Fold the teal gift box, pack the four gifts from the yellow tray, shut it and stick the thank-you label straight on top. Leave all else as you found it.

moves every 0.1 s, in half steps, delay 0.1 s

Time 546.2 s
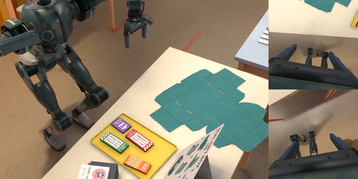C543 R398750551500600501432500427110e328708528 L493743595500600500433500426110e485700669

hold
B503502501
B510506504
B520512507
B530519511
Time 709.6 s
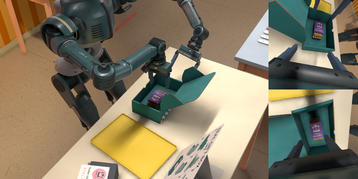C543 R520765540507600496416508554074e463708490 L547772570452573452421488561104e547708663

R502500500500500500500
R500502500
R502498496498500498460 L498502498
R521478479495500493460 L495518491
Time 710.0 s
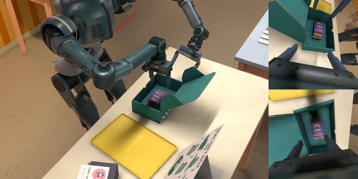C543 R520764539507600495416509554073e463707490 L547772570452573452421488561104e547708663

R542456457492500487460 L492536483500498500500
R556440441488500480460 L491546479
R561434433487500478460 L488542482500498500500
R563430432487500478460 L487526492
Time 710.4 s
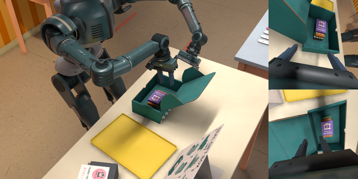C543 R529755530518598489418521553037e462702489 L545780566452573452421488560104e548711660

R564432430486502480500 L488510502
R564438428490502487500 L487502506
R562444425493500493500 L489502507e499496508
R562448423 L492508503e500498502
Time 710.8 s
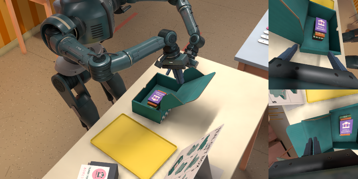C543 R542741515529594481422534552001e462696489 L542782567453573451421488560104e547713660

R565456422498500498500 L496512499e500500498
R572476427 L498512498
R577502435 L500516498
R560534455
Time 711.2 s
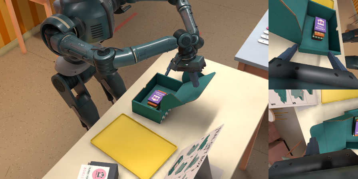C543 R556734500530594480422535551000e466692494 L542783567452573451421488560104e547712659

R533554478
R500544502 L498514498
R475516525
R455480549
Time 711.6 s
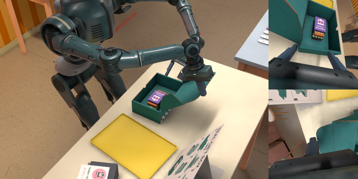C543 R561742496530593480422536551000e471696499 L542783567451573452421486560104e547713659

R445460569
R440458587
R439468595504498502500
R437484601506498503500
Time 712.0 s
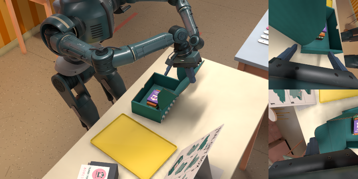C543 R550731508532592478423538551000e465691492 L541784567450573453422486561106e547713659

R433492596508498501500
R432492590508498497500
R430496588509496495500
R432508590511496495500
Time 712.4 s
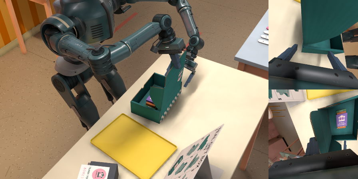C543 R536729528533593483422537551000e462689490 L541784567451573452421487560104e547713659

R434518588513496496500
R436530589514496500500
R438540587516496502500
R443550585518496504500
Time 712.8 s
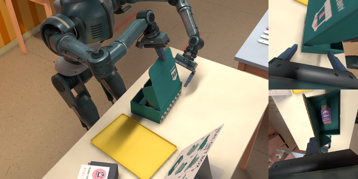C543 R522733547536593491422535551000e462691489 L541784567451573452421487560104e547713659

R447560582519496507500e517536512
R454570579521496509500e517544512
R461580572521496511500
R464588560519496510500
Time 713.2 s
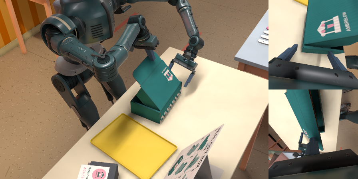C543 R512746563532595505419525554000e465698492 L541784567452573452421487560104e547713659

R466594546515498510500
R465600536511498509500
R466600528507500509500
R471590520505500507500
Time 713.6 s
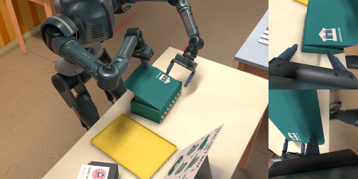C543 R505766573525596514417513554000e466712494 L541784567452573452421487560104e547713659

R476574515
R485542508
R494514503
R500502500
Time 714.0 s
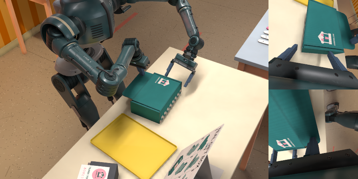C543 R500779576523596516417511554000e465722496 L541784567452573452421487560104e547713659

hold
hold
hold
R502500498
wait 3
L502496496505506495500
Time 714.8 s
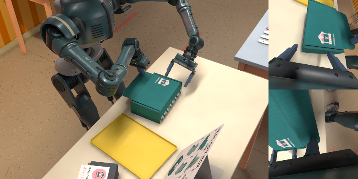C543 R500779576523596516417511554000e465722496 L541784567452573452421487560104e547713659

L503488494511512491500
L499486490515518490500
L495492491520522488500
L495494491522526487500
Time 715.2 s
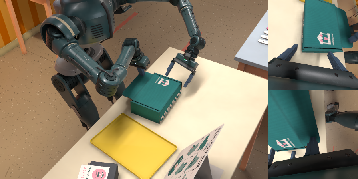C543 R501779575523596516417511554000e465722496 L541782565451579463426486566104e549710654

L495496491522524489500
L490502497517518492500
L484508502511512495500
L486512502504506497500
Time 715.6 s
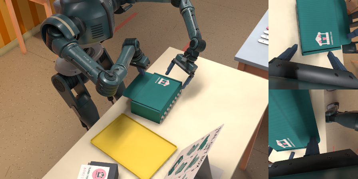C543 R501779575523596516417511554000e465722496 L540782564453586481436481574104e550707643

L490512499e501496492
Re500498498 L496512498
L498510498
L498510498
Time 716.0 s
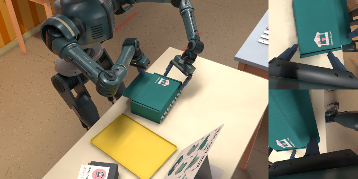C543 R501779575523596516417511554000e465722496 L538783564453587483437480575104e550706641

hold
hold
hold
R490518503503498506500
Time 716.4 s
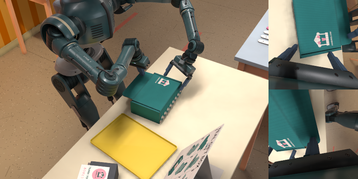C543 R501779575523596516417511554000e465721496 L538784564452586484437480575104e550706641

R479534505507494511500
R477544503507494511500
R482550502505496511500
R488554502505498509500
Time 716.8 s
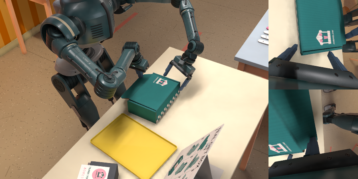C543 R498784576518596520415505552000e463724495 L537784564452586484438480575104e550706641

R494550501503500508500
R498534500 L500504500
R498514498
R502486496
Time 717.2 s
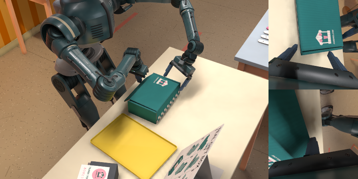C543 R496792577513597522414500552000e462728496 L538784564453587483437480575104e550706641

R509460495500500498500
R517446490495500493500
R524446485488502486500
R535452480482502480500
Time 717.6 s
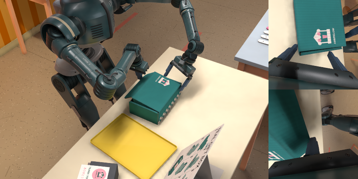C543 R498784575515597520414503552000e463725495 L538784564453587483437481575105e550706641

R541460477479502475500
R548474474478500471500
R552486472478500471500
R552492470478502471500e515478508
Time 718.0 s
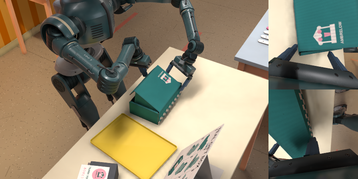C543 R505777571532595506417525550000e467719496 L538784564454587483437481575104e550706641

R548492474481502473500
R533496482488500482500
R511498495497500494500
R478496513505500505500
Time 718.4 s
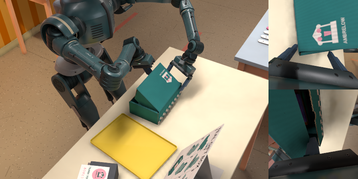C543 R513776566545589495422541547000e469716498 L538784564453587483437481575104e550706641

R450492532514498514500
R432490542521496521500
R428484543523498523500
R439460536521498523500
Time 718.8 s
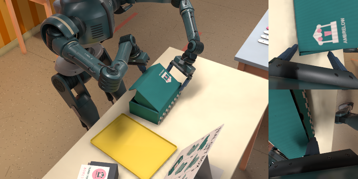C543 R502774573535593506418528550000e468717497 L538784564453587483437481575104e550706641

R456434525517498522500
R485416508512498514500
R509410495508498503540
R522420487505500495540
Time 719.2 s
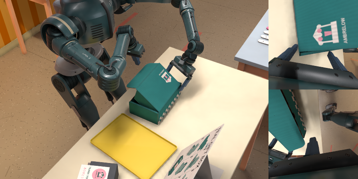C543 R495760577524596517415512551000e467714495 L538784564453587483437480575104e550706641

R524438485501500490540e494462487
R515466490501500492540e493474489
R506488497500500498540
R502500500500500500540
